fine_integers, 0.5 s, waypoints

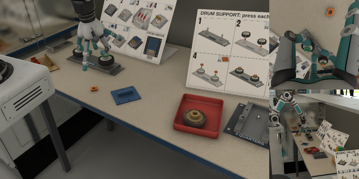R 526 42 984, 17 2 -99, 13 99 4, 40, tips 0 -28 132, 109 -35 133, 16 23 133, -16 22 133, -108 -35 133. Camera -155 -517 1402, 71 41 -58, 47 -88 -6
52639,4159,98383,1937,29653,419,3958,0,-2767,13197,10911,-3508,13275,1648,2255,13252,-1644,2238,13258,-10837,-3500,13287

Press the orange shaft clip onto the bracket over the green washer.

44451,1642,93603,2057,31318,34,3992,0,-2767,13297,11298,-3669,12909,1661,2197,13248,-1643,2224,13250,-11237,-3700,12887
